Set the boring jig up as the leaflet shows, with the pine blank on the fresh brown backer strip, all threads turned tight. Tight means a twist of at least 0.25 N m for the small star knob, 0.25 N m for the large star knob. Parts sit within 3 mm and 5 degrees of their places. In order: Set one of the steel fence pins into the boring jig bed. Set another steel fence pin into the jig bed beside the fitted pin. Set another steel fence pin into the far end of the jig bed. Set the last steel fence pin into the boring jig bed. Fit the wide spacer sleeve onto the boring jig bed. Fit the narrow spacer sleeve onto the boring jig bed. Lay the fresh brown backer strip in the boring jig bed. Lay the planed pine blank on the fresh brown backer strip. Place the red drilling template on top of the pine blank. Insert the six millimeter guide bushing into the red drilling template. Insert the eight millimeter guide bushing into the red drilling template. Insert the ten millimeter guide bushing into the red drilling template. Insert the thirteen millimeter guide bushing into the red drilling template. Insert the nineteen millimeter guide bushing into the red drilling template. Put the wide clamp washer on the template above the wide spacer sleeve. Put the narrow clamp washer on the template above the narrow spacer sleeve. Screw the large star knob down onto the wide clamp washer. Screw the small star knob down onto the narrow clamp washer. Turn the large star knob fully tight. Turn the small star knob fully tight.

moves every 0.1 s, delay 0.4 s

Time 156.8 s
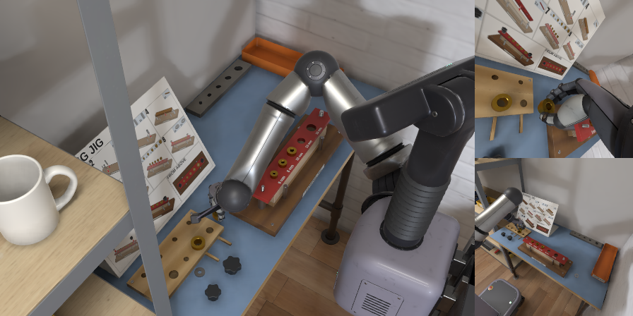C548 R497751438500600499481501598024t512521604i521557605m506557605r492536548e549660454

R545490550500527499500
R544492549500526500500e550509517
R544495549501526500500e549513516
R544497550501528500500t502507499e547516513
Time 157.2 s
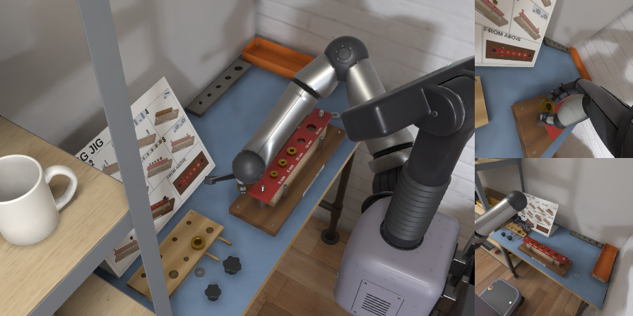C548 R512746455500600500514500599024t512521604i521557605m506557605r492536548e565659462

R545498551501529499500e545518511
R544499550500528499500e541519508
R544500550500528499500
R542503547501526499500
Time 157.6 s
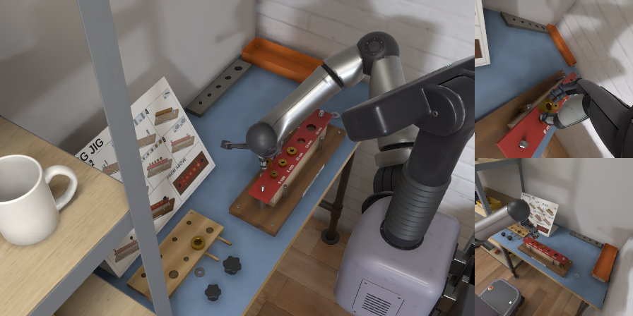C548 R527744471499600500542501591024t512521604i521557605m506557605r492536548e581662467

R534509537501521499500
R523514525501514500500
R512513513
hold
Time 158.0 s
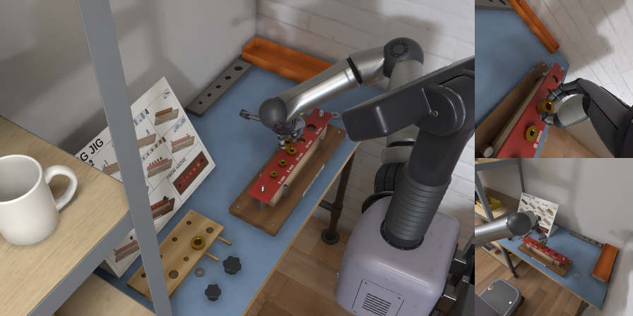C548 R541744488500600499569501573024t513520605i521557605m506557605r492536548e594669469

hold
hold
hold
hold
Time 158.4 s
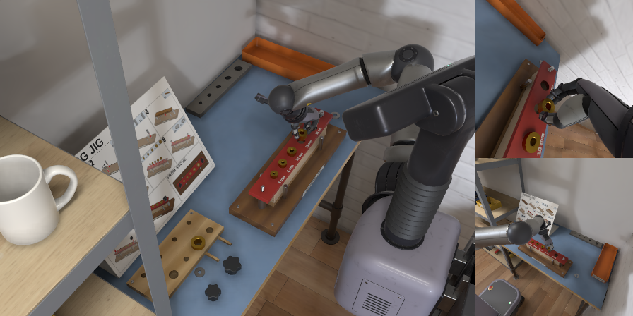C548 R549748496500600500579500561024t513520605i521557605m506557605r492536548e597672470

hold
R498498499
hold
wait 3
R500500497
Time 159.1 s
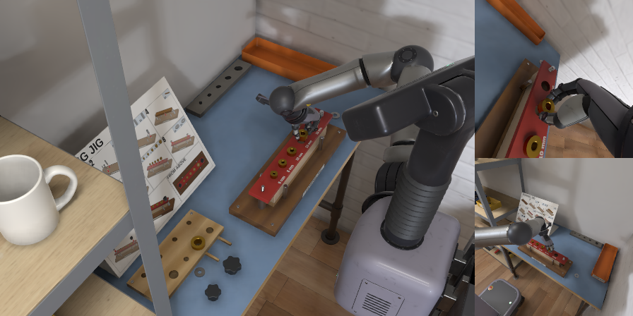C548 R549748497500600500579500561024t513520605i521557605m506557605r492536548e597672470

R500501496
R500501495
R500502497
hold
R500502499
R500503499
